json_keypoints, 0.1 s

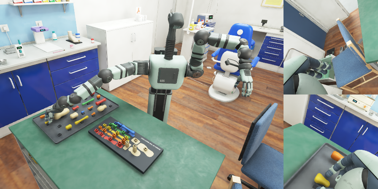R 420 -780 29, 31 -27 -91, -65 -76 0, 12, tips 13 22 105, 13 57 105, 5 36 62, -8 34 55. L 436 351 318, 0 0 -100, -100 0 0, 81, tips 13 10 103, 18 -89 104, 3 -89 105, -11 -90 102. Base. Camera 1265 -235 796, -84 4 -54, 1 100 5
{"right": {"points": [382.9, -747.9, 137.9, 430.8, -768.3, 28.6, 410.1, -792.5, 28.7], "thumb": [12.8, 22.1, 104.5], "index": [12.9, 56.8, 105.5], "middle": [5.4, 36.3, 62.1], "ring": [-8.5, 33.6, 55.2]}, "left": {"points": [436.2, 351.4, 438.2, 385.6, 351.4, 318.4, 486.2, 351.4, 318.1], "thumb": [12.6, 10.3, 103.3], "index": [17.7, -89.0, 104.3], "middle": [3.4, -89.5, 105.3], "ring": [-10.5, -90.1, 102.1]}, "base": [0.0, 0.0, 0.000]}

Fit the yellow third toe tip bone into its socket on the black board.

{"right": {"points": [382.9, -747.4, 137.0, 430.2, -768.8, 27.8, 411.1, -791.1, 27.9], "thumb": [12.8, 25.1, 104.5], "index": [12.9, 54.8, 105.5], "middle": [5.4, 36.2, 61.3], "ring": [-8.5, 33.9, 55.2]}, "left": {"points": [435.8, 351.3, 438.4, 385.4, 351.2, 318.5, 486.0, 351.2, 318.3]}, "base": [-0.2, 0.0, 0.000]}
